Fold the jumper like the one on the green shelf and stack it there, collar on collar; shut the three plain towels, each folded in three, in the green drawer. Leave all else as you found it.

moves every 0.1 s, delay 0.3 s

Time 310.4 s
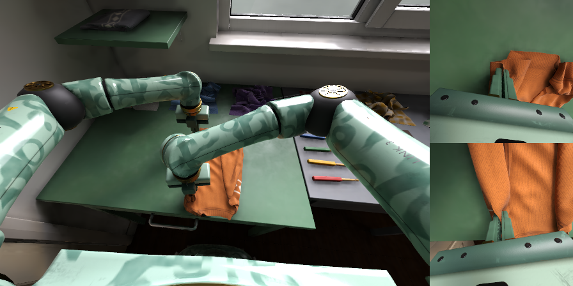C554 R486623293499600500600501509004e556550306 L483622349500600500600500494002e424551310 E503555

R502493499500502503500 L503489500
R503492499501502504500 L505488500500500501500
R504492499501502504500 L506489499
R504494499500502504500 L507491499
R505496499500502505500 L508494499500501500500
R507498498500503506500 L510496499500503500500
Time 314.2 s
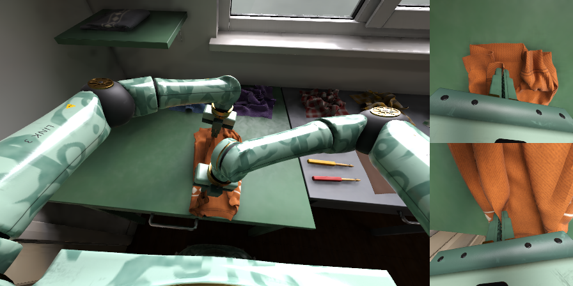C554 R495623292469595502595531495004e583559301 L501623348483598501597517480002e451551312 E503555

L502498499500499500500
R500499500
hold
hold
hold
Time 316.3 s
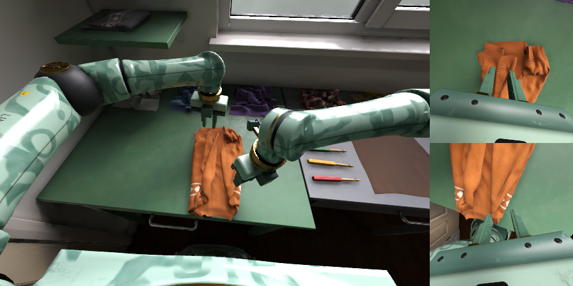C555 R525604292483599500588515544037e605541295 L495609348496600501598504480025e437544313 E503555

R535499500503487497500 L473499501500500498500
R533499500502487497500 L472499502
R528499499501489497500 L476500502500500499500
R520500499501492497500 L483500501
R511500500 L491500500
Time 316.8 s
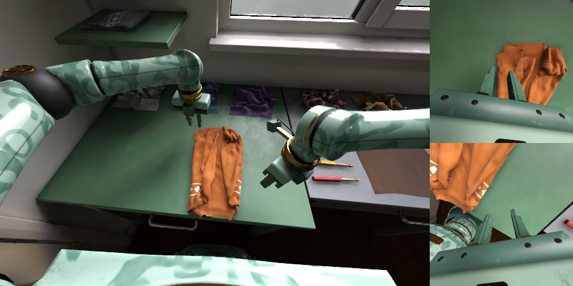C554 R543604292487599501575509566037e620540283 L482608349499600500598501480025e424544310 E503555

hold
hold
R500500500500500500500 L500499500
hold
hold
L506498501501499500503
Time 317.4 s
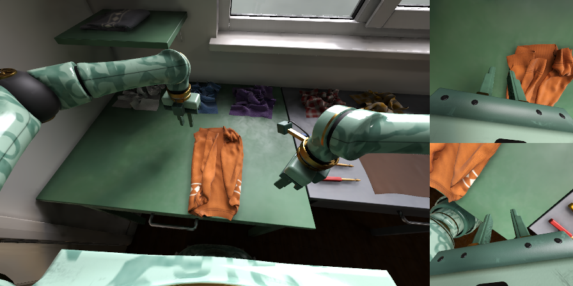C554 R551604292490599500568507573037e626540276 L476609349500600500598500480025e417544308 E503555

L513497502501497499504
R500499499 L522497504502496499500
L527497505502495500500
L528498504502495500500
L529498503503495499503
L529499502503495499500
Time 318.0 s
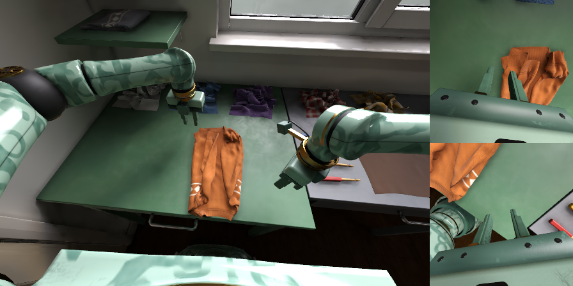C554 R550603292490599500568507573037e626540276 L481608351501600502599500484029e422544310 E503555

L529499502503494499500
L528501501502493499500
L528502500502492499503
L528505499502491499500
L528507499502491499500
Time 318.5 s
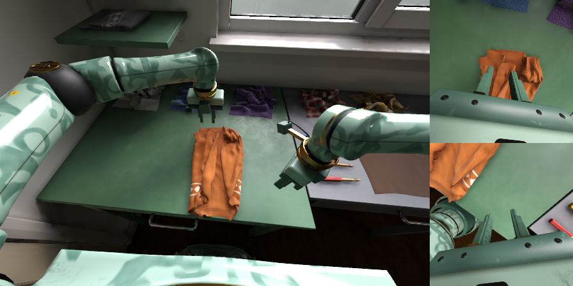C554 R550603292490599500568507573037e626540276 L497607353501600506600500494032e435543312 E503555

L522507499502492499500
L516505499502494499500
L508502499
hold
hold
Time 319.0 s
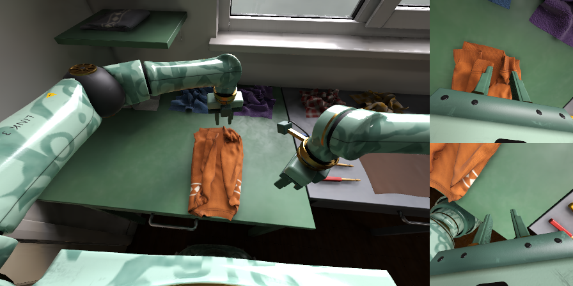C554 R550603292490599500568507573037e626540276 L511610353501600509600499510035e448545312 E503555

L499502500
L499504501500501500496
L499507502500502500500
L499510502500502500496
L499511501500502500500
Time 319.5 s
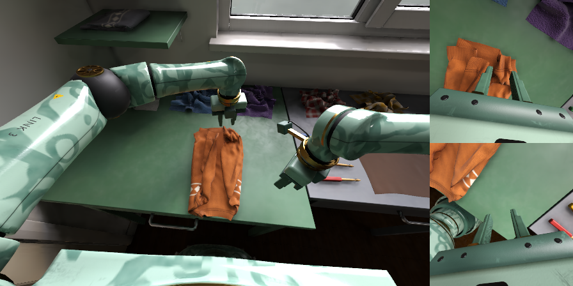C554 R550603292490599500568507573037e626540276 L513611353501599511599498512035e450545312 E503555

L499510501
L499510501500501500500
L500511500
L500511499
L500510499
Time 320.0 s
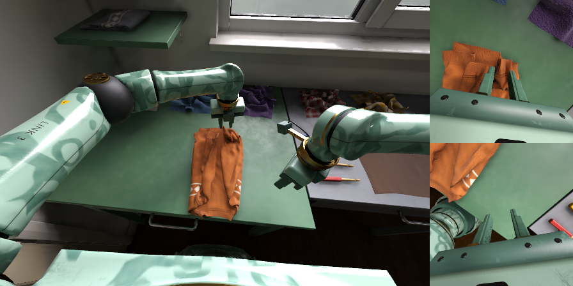C554 R550603292490599500568507573037e626540276 L513616354501599510600498509028e451549312 E503555

L500508500
L500506500
hold
hold
hold
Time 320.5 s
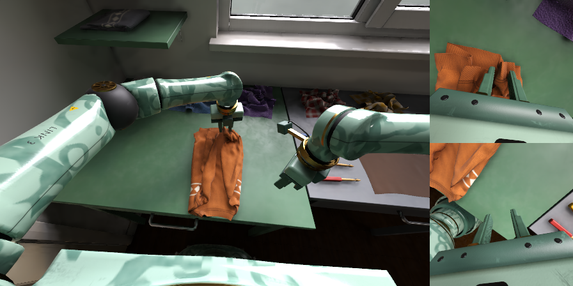C554 R550603292490599500568507573037e626540276 L513622354501599510600498508028e452552311 E503555

L499500500500500500495
L499500500500500500489
L498499500
L498499499500500500496
hold
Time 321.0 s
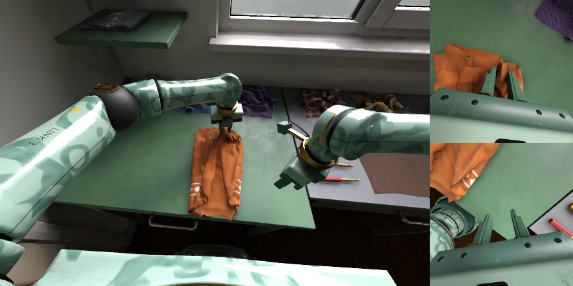C554 R550603292490599500568507573037e626540276 L512623354501599510600498508016e452553311 E503555

L499500499501500500494
L499499500501500500494
L498499500500500500500
hold
hold
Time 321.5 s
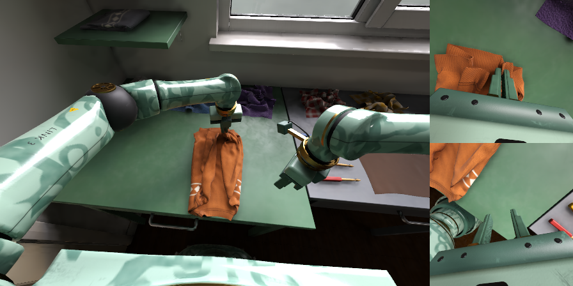C554 R550603292490599500568507573037e626540276 L512623354501599511600498508004e451553311 E503555

hold
L500495500
L500491500500499500500
L500487501500498500500
L499485501500498500500
L498486501499497500500
